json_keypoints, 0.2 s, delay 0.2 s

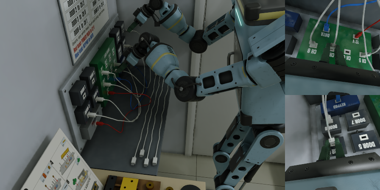R 590 -356 1085, 71 0 -71, 0 100 0, 15. L 590 -87 994, 71 -1 -71, 1 100 0, 15. Base. Camera 265 961 1630, 17 -79 -59, -98 -17 -5
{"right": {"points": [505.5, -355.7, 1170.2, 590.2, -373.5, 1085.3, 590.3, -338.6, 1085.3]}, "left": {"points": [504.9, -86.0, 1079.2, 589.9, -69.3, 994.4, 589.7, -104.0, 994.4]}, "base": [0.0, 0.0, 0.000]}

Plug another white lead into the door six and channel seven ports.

{"right": {"points": [523.1, -355.7, 1170.1, 608.0, -365.9, 1085.2, 608.0, -345.9, 1085.2]}, "left": {"points": [522.6, -85.6, 1078.3, 607.7, -76.3, 993.6, 607.5, -96.3, 993.6]}, "base": [-0.2, 0.0, 0.000]}
